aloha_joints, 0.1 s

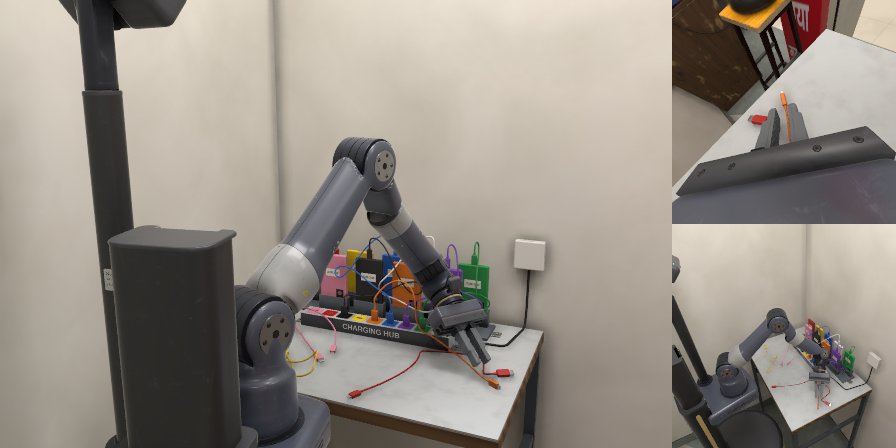R joints 27 55 79 -49 74 -45, 384 -351 44, -55 -53 -64, -70 72 0, 16. Torso joints 494. Base. Camera -803 -391 590, 94 27 -22, 27 -96 -1
[0.480, 0.960, 1.378, -0.858, 1.294, -0.789, 0.14, 0.494, 0.000, 0.000, 0.000]

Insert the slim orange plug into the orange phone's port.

[0.518, 0.983, 1.404, -0.896, 1.239, -0.772, 0.14, 0.494, 0.000, 0.000, 0.000]
